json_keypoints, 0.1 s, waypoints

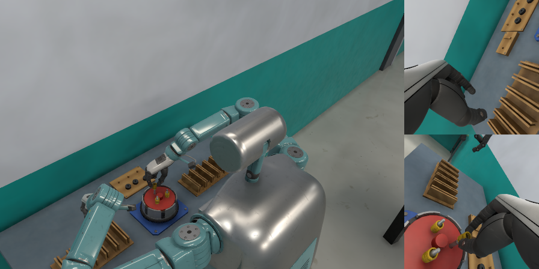R 461 34 139, 6 9 -99, 41 91 11, 6, tips 15 31 125, 16 59 126, 6 44 69. L 429 333 203, 7 26 -96, -97 25 -1, 21, tips 15 -22 125, 15 -72 126, 6 -43 74. Base. Camera -261 653 1142, 50 -61 -62, -72 -69 9
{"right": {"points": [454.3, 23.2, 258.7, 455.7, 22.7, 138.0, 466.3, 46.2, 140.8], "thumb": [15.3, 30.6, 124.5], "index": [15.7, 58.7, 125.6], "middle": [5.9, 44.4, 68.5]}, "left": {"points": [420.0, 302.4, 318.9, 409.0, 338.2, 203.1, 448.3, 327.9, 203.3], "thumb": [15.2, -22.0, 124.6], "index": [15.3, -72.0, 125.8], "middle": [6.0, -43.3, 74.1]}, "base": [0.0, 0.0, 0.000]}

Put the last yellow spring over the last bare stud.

{"right": {"points": [454.4, 23.4, 231.9, 457.0, 25.5, 111.6, 465.2, 43.6, 113.7], "thumb": [15.4, 34.6, 123.7], "index": [16.2, 54.7, 124.5], "middle": [5.9, 44.2, 68.2]}, "left": {"points": [420.0, 302.4, 318.7, 409.4, 338.1, 202.9, 447.8, 328.1, 203.1], "thumb": [15.3, -21.7, 124.6], "index": [15.2, -71.7, 125.8], "middle": [5.8, -43.7, 73.8]}, "base": [0.3, 0.3, -0.001]}
